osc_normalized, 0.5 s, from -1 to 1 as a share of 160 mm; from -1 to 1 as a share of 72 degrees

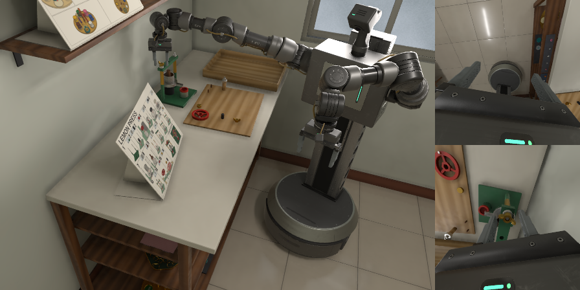R 440 -814 222, 0 0 -100, 67 -75 0, 46. L 607 102 234, 0 0 -100, 0 -100 0, 110. Base. Camera 1576 373 1001, -64 -46 -62, -61 79 5

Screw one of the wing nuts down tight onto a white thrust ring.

[0.000, -0.002, -0.001, 0.000, 0.000, 0.512, 0.88, 0.000, 0.000, 0.000, 0.000, 0.000, 0.000, -1.00, 0.000, 0.000, 0.000]
